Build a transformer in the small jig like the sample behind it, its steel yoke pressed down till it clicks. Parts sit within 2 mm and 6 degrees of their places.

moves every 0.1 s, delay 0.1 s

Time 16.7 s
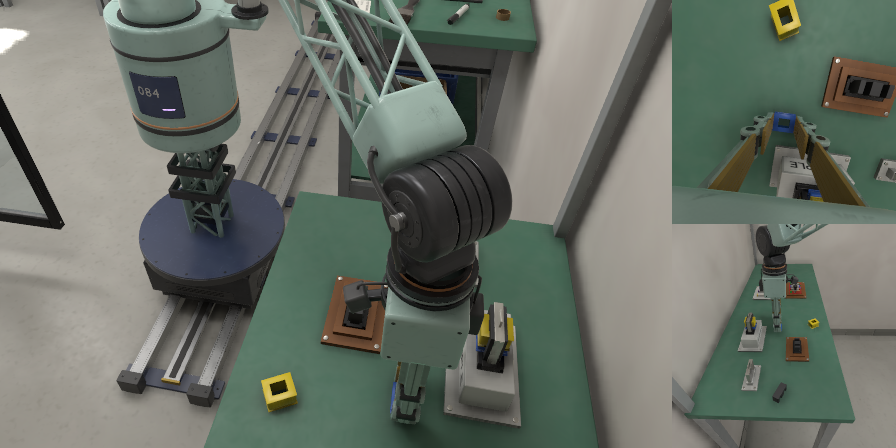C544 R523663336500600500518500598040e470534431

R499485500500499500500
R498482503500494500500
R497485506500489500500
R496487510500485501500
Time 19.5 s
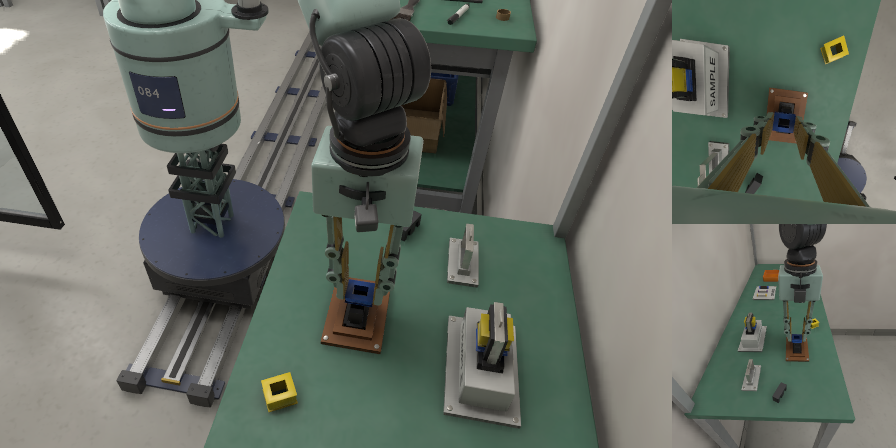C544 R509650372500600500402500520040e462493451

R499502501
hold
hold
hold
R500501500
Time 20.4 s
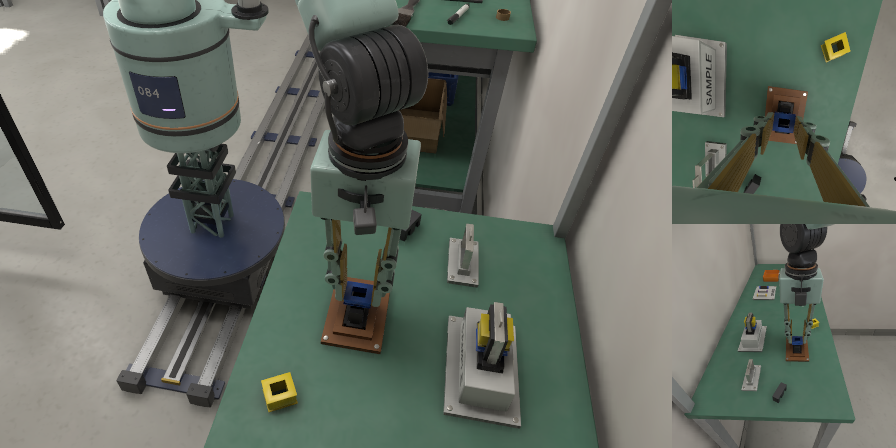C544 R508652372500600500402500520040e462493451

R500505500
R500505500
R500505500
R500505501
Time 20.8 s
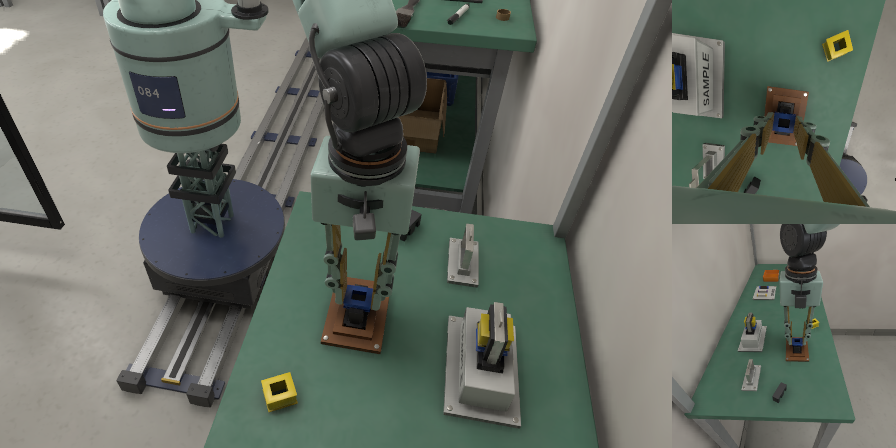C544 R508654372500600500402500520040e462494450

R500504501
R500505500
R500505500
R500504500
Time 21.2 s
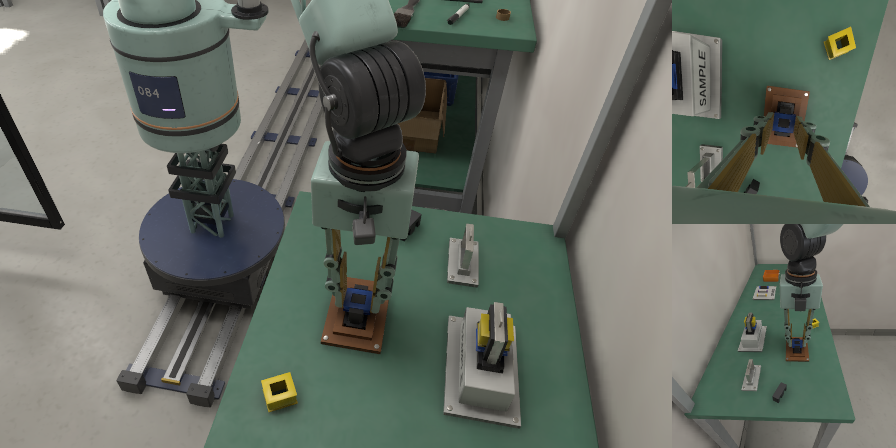C544 R508657372500600500402500520040e463495450

R500502500
R500501499
R500501499
hold
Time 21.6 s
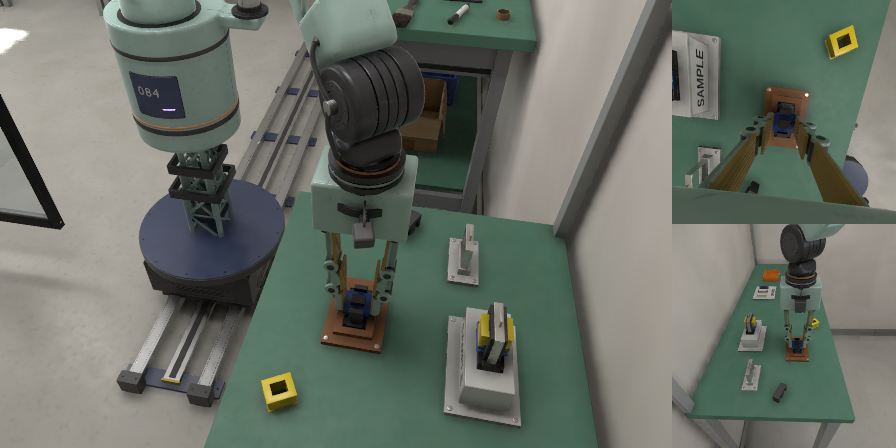C544 R508658372500600500402500520040e463496449

hold
R500500500500500500511
hold
hold
hold
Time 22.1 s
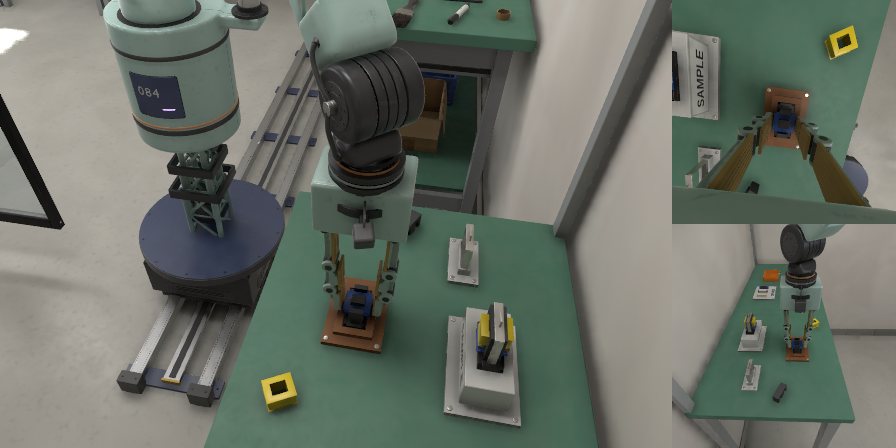C544 R508658372500600500402500520052e463496449

hold
hold
R500490500500500500510
R498481498500499500500
R490479488500494500500
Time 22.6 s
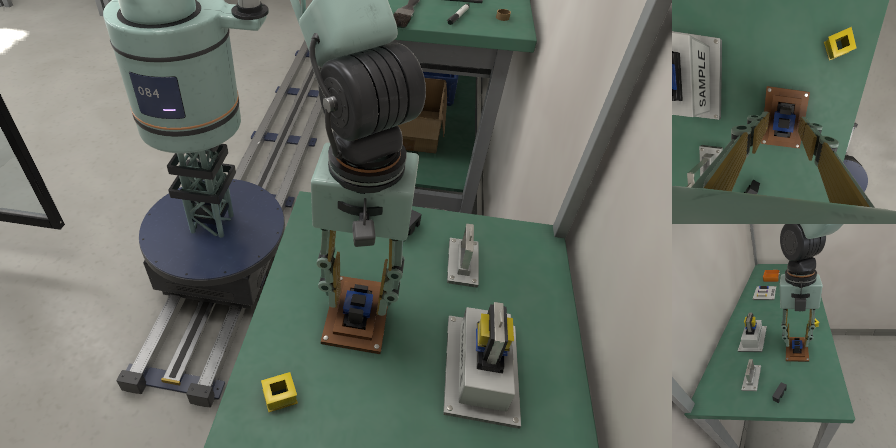C544 R508655372500600500402500520061e463496450

R481487477500490500500
R473493467500486500500
R468495462500483500500
R468499460500483500500
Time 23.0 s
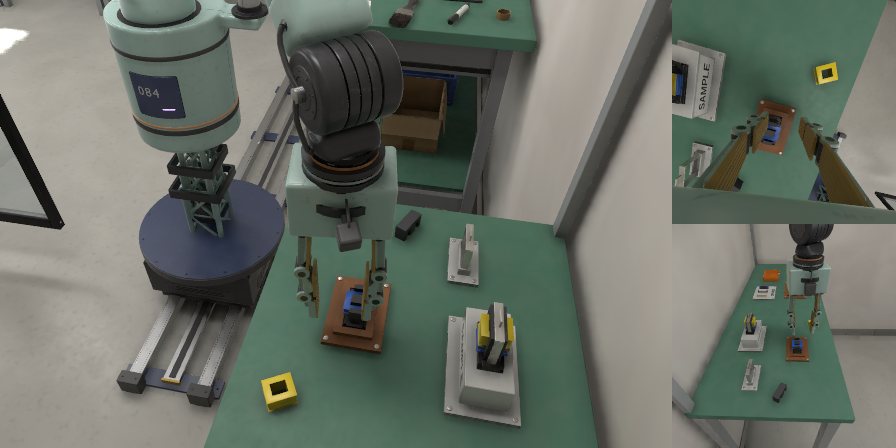C544 R499649361500600500400500503061e457494447

R469502461500483500500
R471503465499484500500
R475505470499487501500
R480506476498490501500
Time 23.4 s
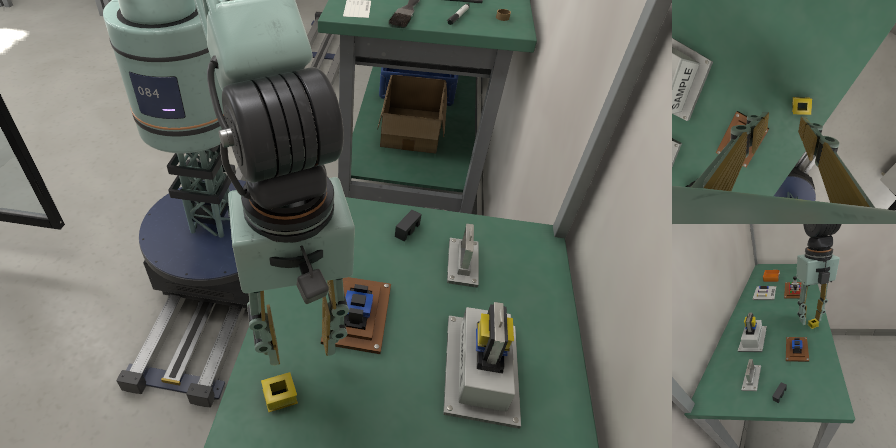C544 R486650345501600501402501478061e449502438

R485508481498492501500
R490507488499495500500
R495506494499498500500
R498504497
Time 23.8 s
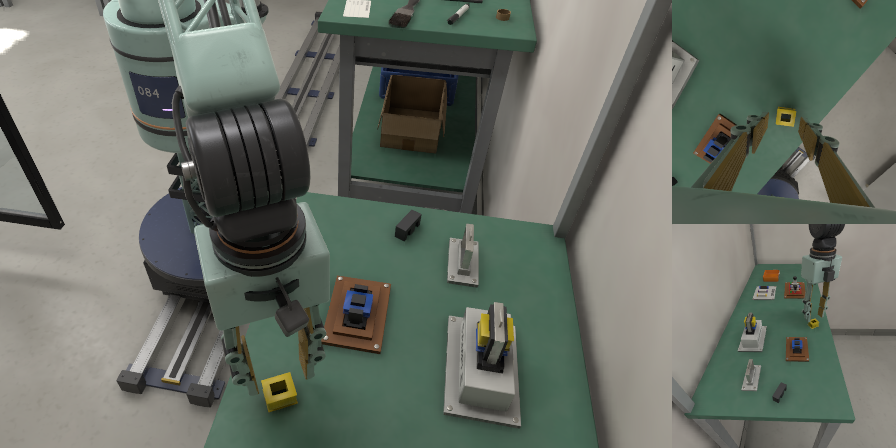C544 R481653338501600501405501469061e445508433

R499501499
hold
hold
hold
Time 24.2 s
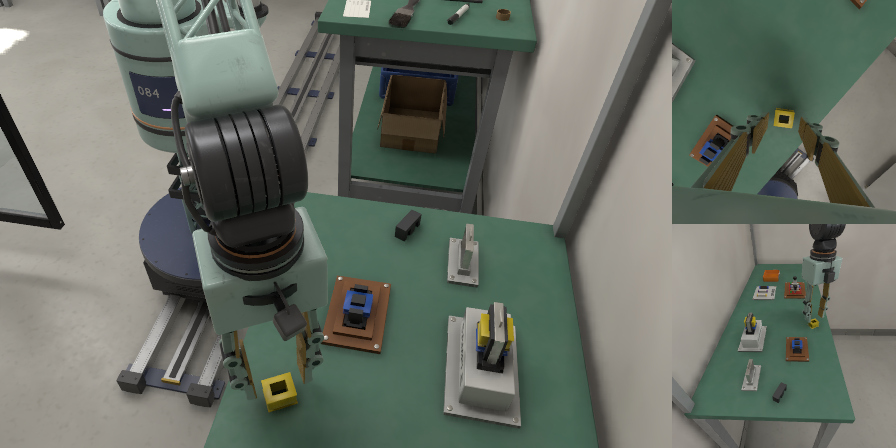C544 R480653338500600500405500469061e445508433

R500508500
R500516499
R500519499
R500515499
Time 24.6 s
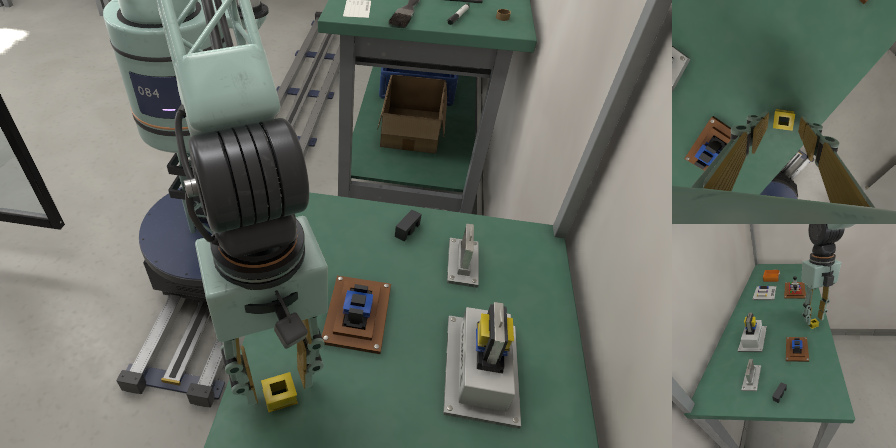C544 R480658338500600500405500469061e445510432

R500511500
R500508500
R500504500
R500502500
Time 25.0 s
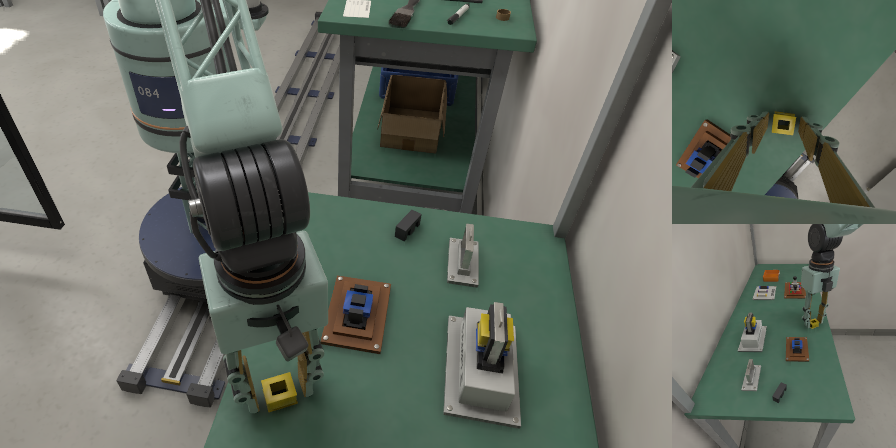C544 R480662338500600500405500469061e446513430

hold
hold
hold
R500500500500500500475
hold
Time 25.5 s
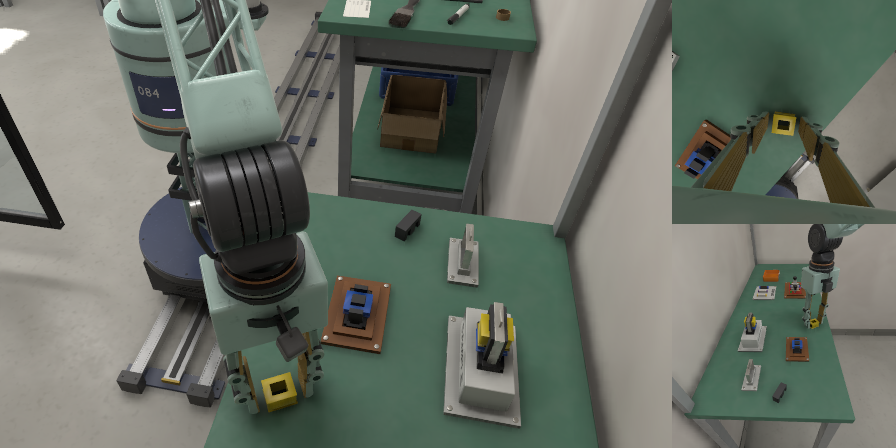C544 R480663338500600500405500469061e446513430

hold
hold
hold
hold
R500495500500500500494
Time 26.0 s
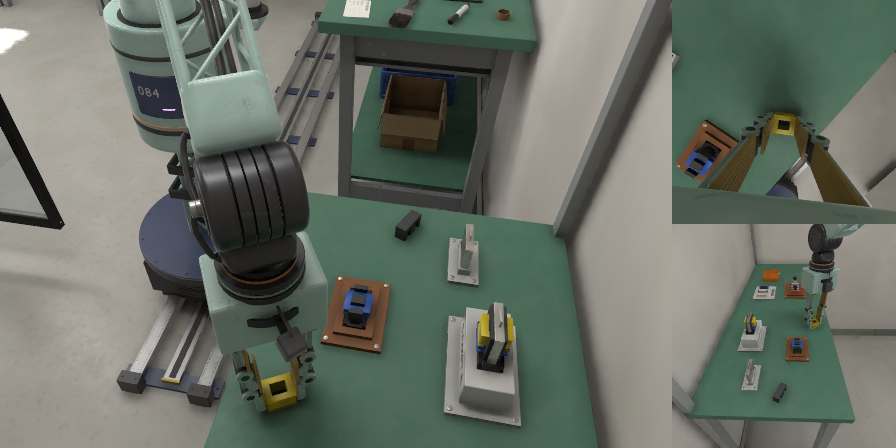C544 R480663338500600500405500469040e446513430

R500488500
R504480505500502500500
R511474514500507500500
R520474524500512501500
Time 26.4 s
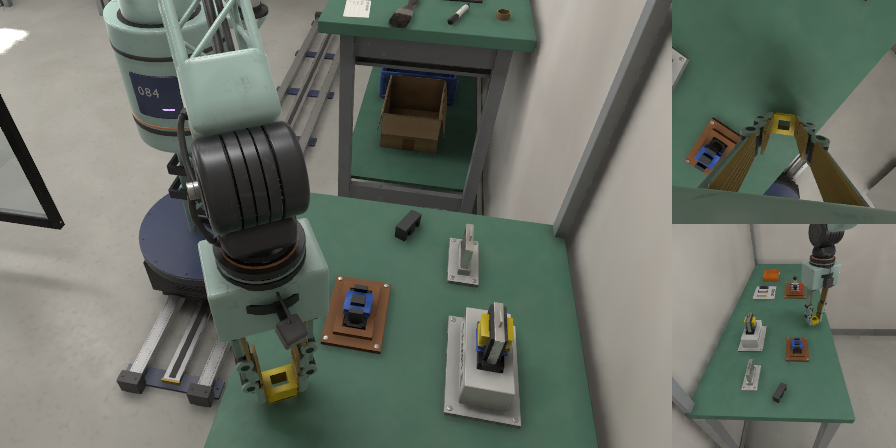C544 R481657339501600500404501471040e445510432

R527477533500515501500
R531485538501517501500
R532489541502517500500
R531494539502516500500
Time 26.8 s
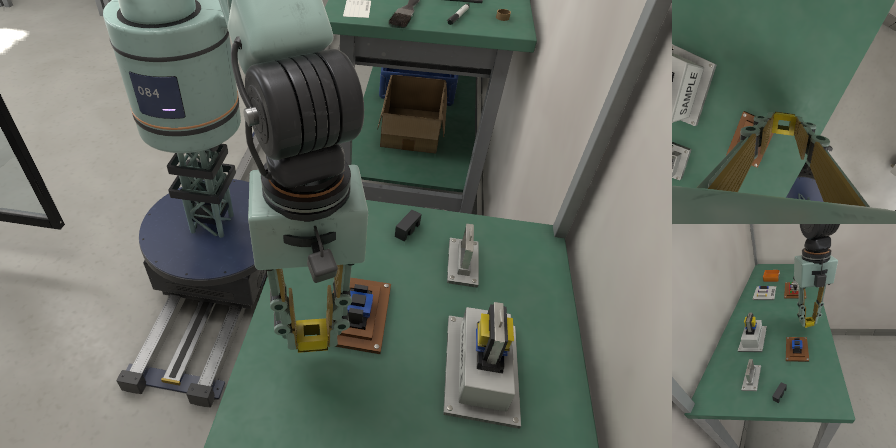C544 R493648353500600498400500494040e451498442

R529500535502515500500
R525503530502513500500
R519505524502510499500
R513505517501507499500
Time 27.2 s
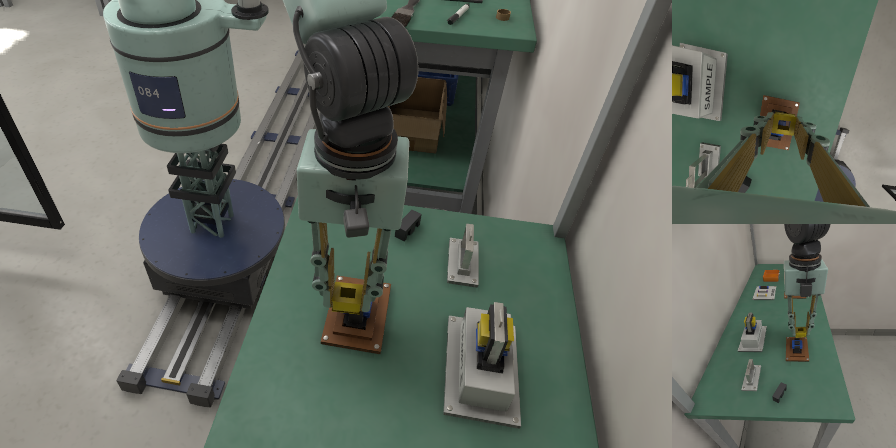C544 R505648368499600499401499515040e459492450

R508505510
R505504506
R502502503
R501501501
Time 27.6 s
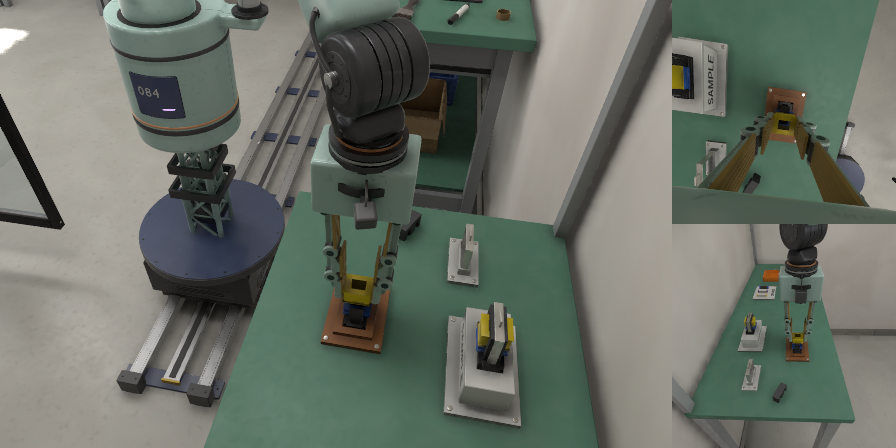C544 R508650372500600500402500520040e462492452

hold
hold
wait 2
R500502500500501500500
R500504500
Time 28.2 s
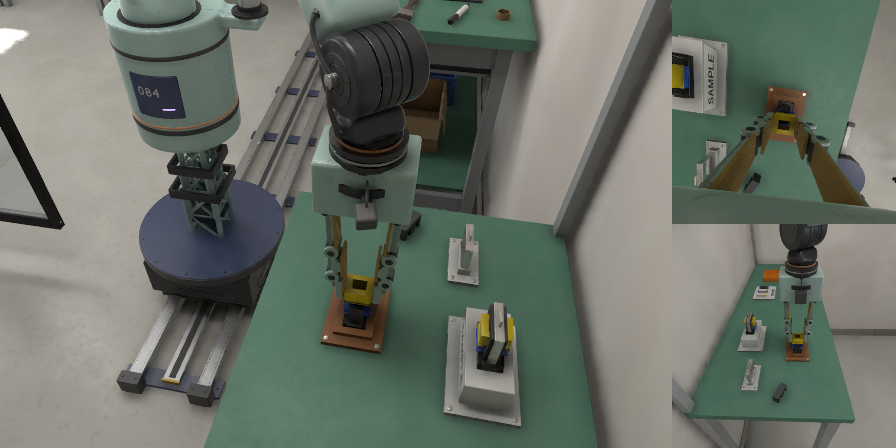C544 R508650372500600500402500519040e462492452

R500505500
R500505500
R500505500
R500505500
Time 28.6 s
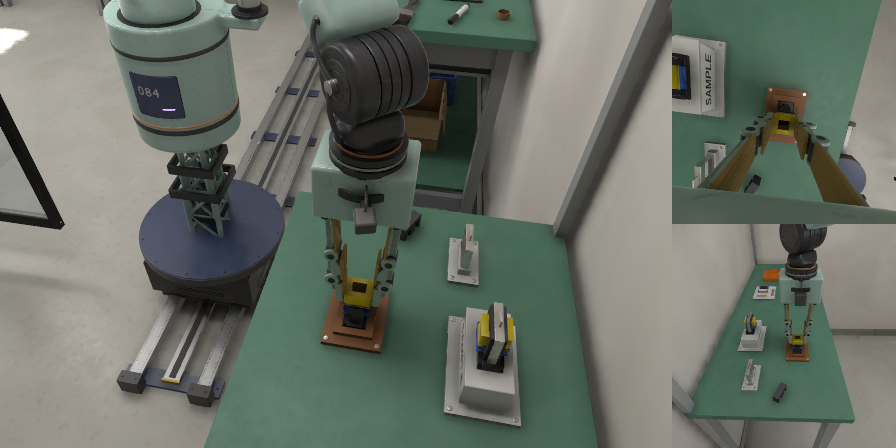C544 R508652372500600500402500520040e462493451

R500504500
R500503500
hold
hold
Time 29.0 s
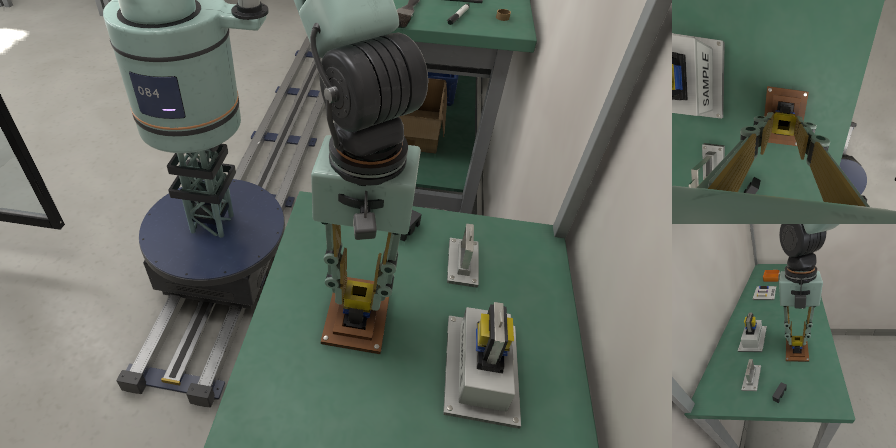C544 R508654372500600500402500520040e463494451

hold
R500500500500500500511
hold
hold
hold
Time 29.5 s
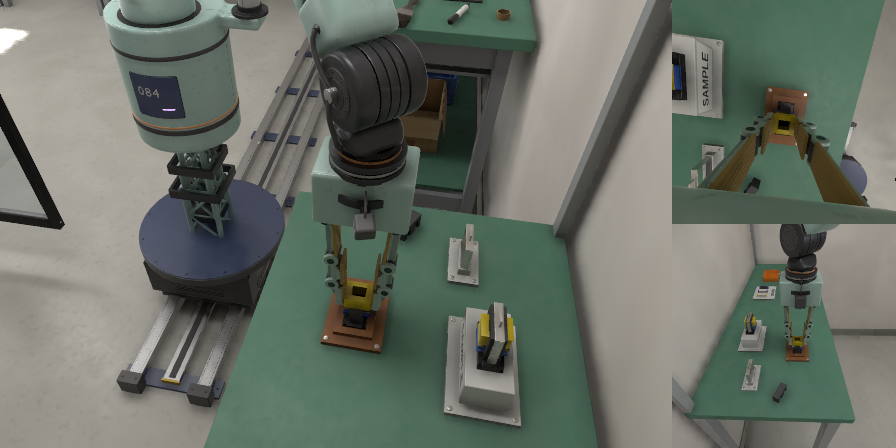C544 R508654372500600500402500520045e463494451

hold
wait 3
R500488500
R501478502
R507477514500503500500
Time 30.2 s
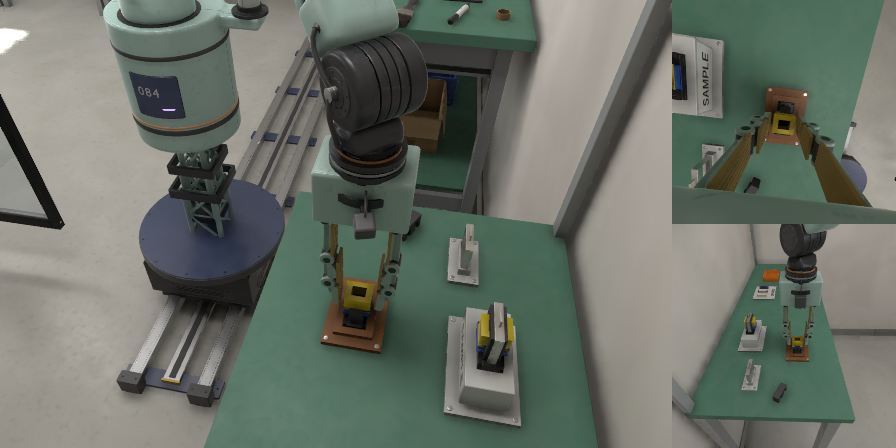C544 R508653372500600500402500520052e462493451

R515486526500507500500
R520492537500510500500
R522495542500512500500
R523498544501512500500
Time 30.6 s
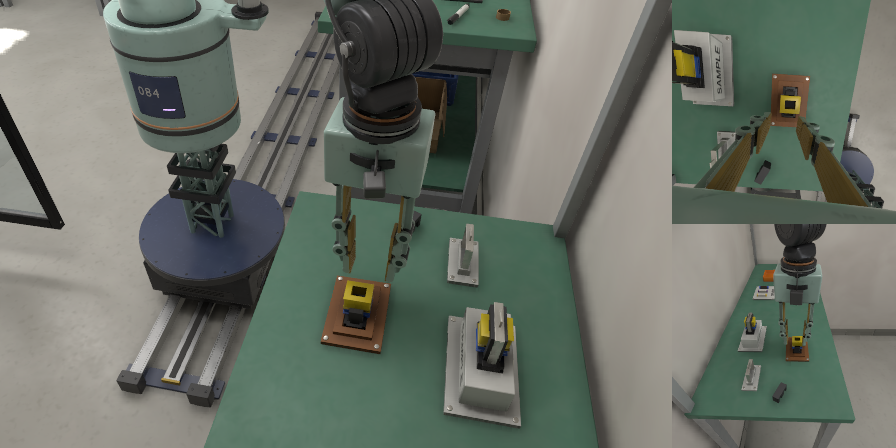C544 R514646382500600499404501529052e464486459

R524501545501512500500
R523503544502512500500
R522506542502512500500
R520508537502511500500
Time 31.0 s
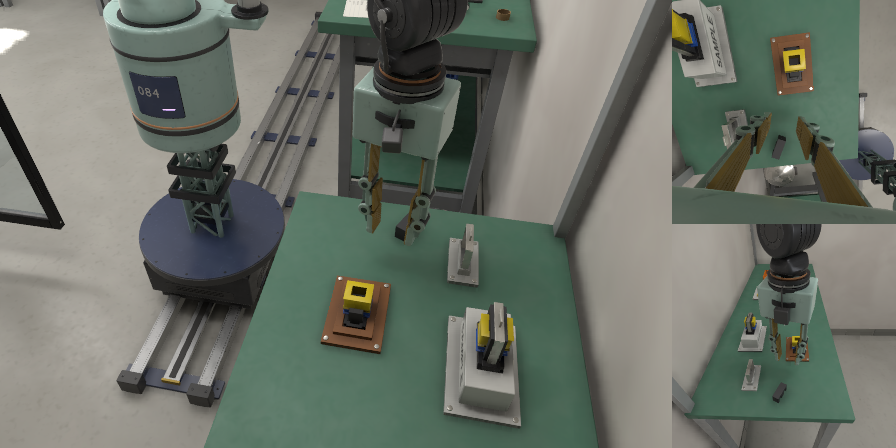C544 R524646401500600499411501546052e471480469

R517510532501509500500
R512512525501507500500
R509512518501506499500
R506509511
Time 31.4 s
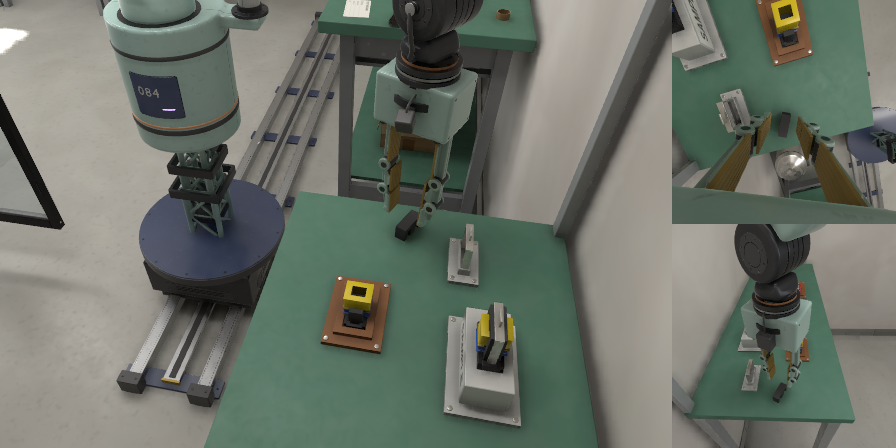C544 R531650415499600499419500558052e477479476

R504506506
R502504502501500500500
hold
R500501500
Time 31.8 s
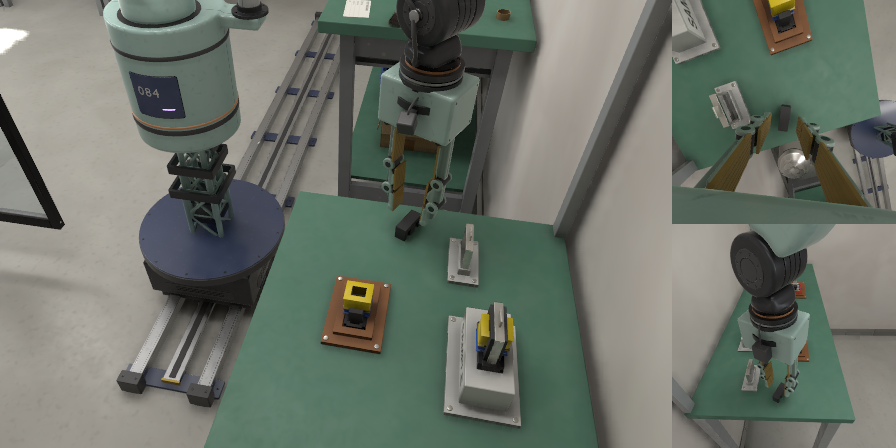C544 R533653418500600499421500561052e479480476

hold
hold
hold
R499507500500500500489
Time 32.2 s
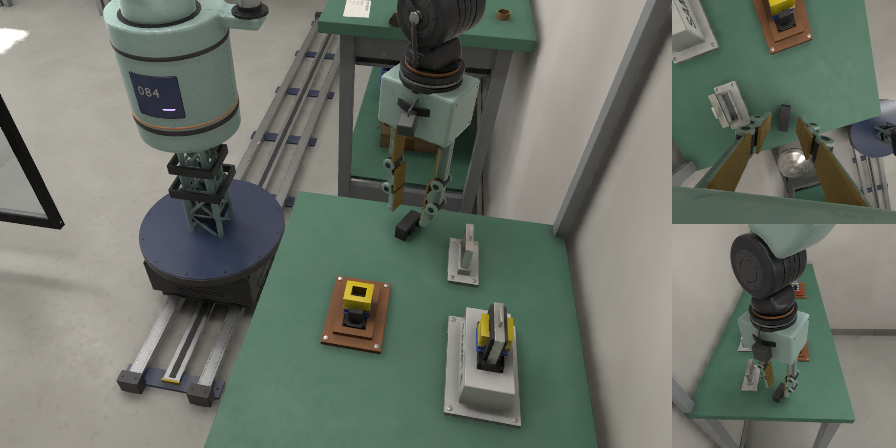C544 R533653418500600500421500561052e479481476

R499513500
R500514500
R500508500
R500504500
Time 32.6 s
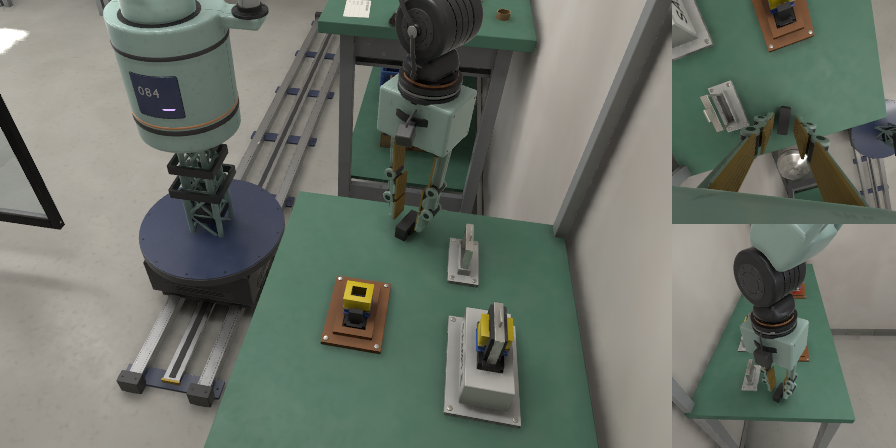C544 R533658418500600500421500561041e481483474

R500503500
hold
hold
hold
R500500500500500500473
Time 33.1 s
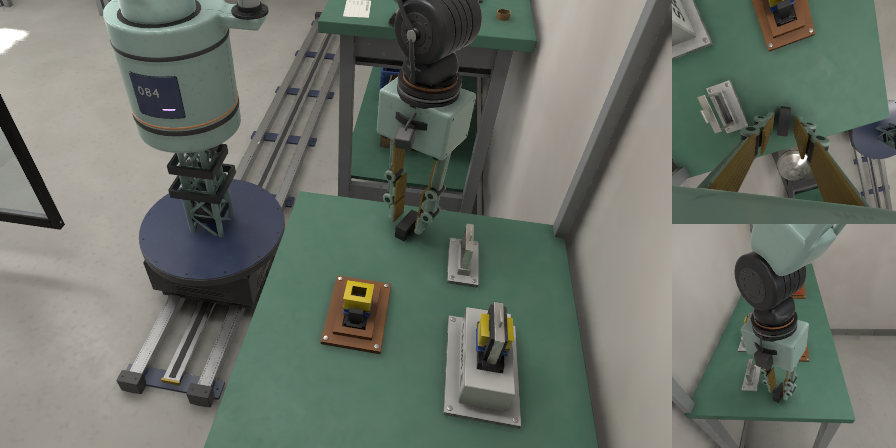C544 R533659418500600500421500561041e481484474

hold
hold
hold
hold
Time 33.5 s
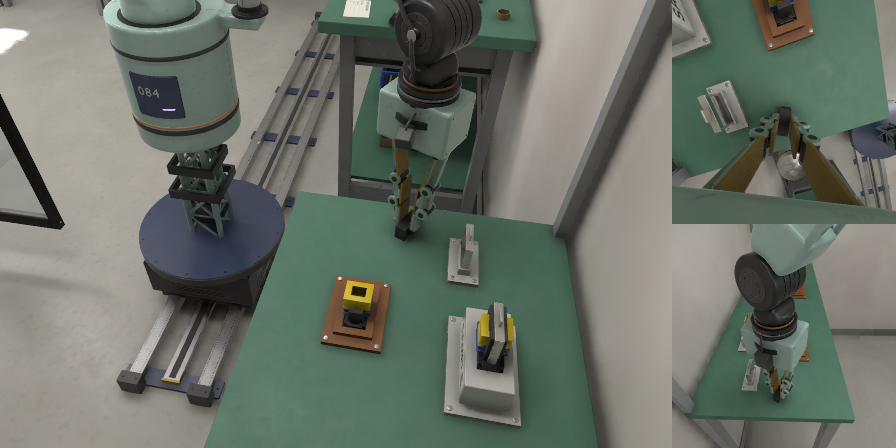C544 R533659418500600500421500561020e481484474

hold
R500495500
R500488500500500500490
R497479495500498500500
R493472486500494500500
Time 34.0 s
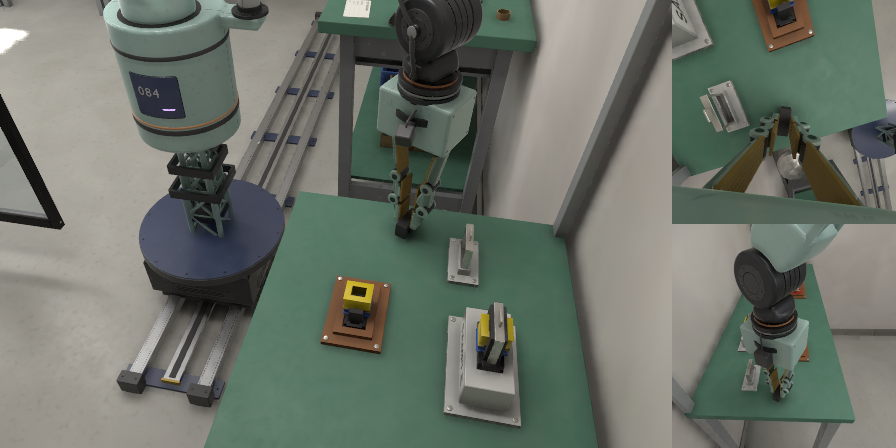C544 R533657418500600500421500561020e480483475

R487471476501491500500
R483473467501490500500
R479479460500489500500
R477484457500488500500
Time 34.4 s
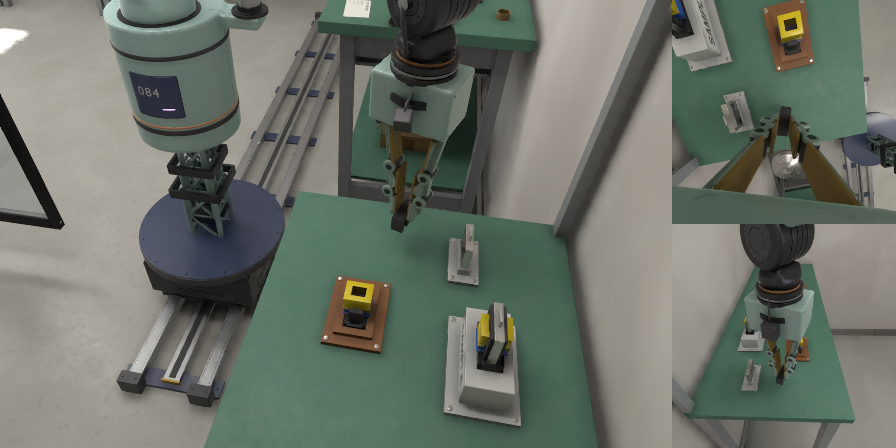C544 R528645409500600500414500551020e473478474

R476490455499488500500
R476494454499488501500
R478497457499488501500
R480500461498490500500
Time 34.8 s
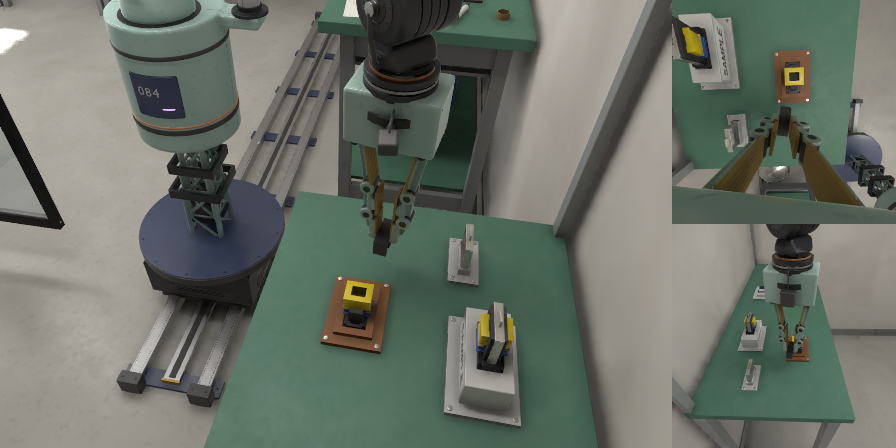C544 R518640390500600502406500535020e465481464

R483504468498492500500
R487505475498493500500
R491505482498495500500
R494505488
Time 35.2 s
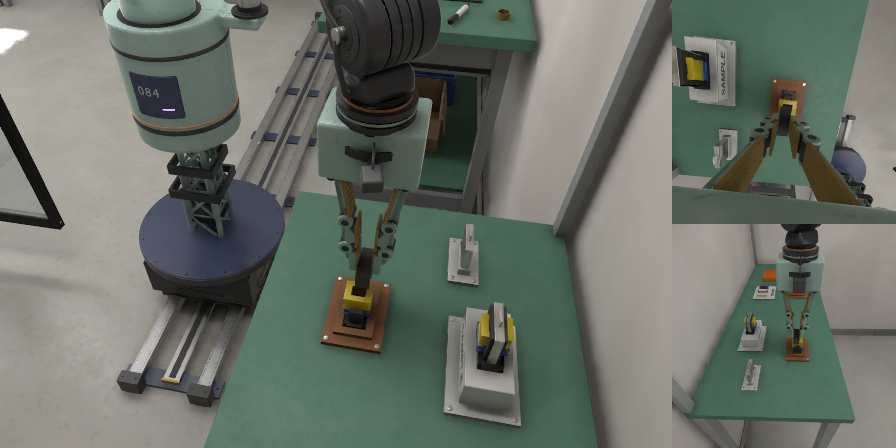C544 R510641376501600502402500522020e461486456

R497503494
R499502498
hold
hold
